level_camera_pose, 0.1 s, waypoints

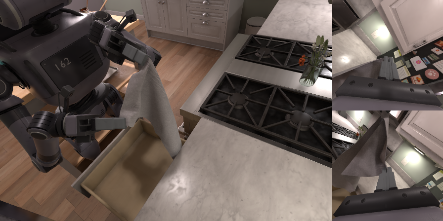R -163 360 291, 100 7 -1, 4 -74 -67, 2. L -87 244 391, 69 4 -72, -46 -75 -48, 2. Camera 1537, -10 74 66, 99 13 0
R459590323600507499504426433002 L478561348569504428454425452002

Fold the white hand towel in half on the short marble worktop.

R464572319600506495504407464000 L487556352566499425473406478000
